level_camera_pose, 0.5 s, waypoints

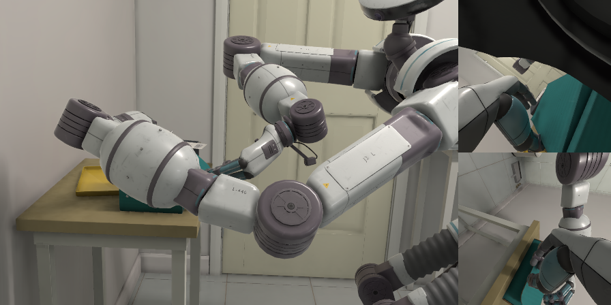R -16 368 1202, -82 42 38, -35 15 -92, 20, tips 21 39 153, 29 78 155, 6 80 156. L -206 332 1216, 0 77 63, -53 54 -65, 73, tips 18 -10 153, 29 -103 154, 6 -103 154. Base. Camera 431, 1 25 97, 100 -3 0
R496592550418542538465515408020t500500500i500500500m500500500 L448583554500577563447554435073t500500500i500500500m500500500 B500500500

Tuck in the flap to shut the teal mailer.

R496592551418542538465515408021i501496499m499504501 L448583554500577564447554435069t509495501
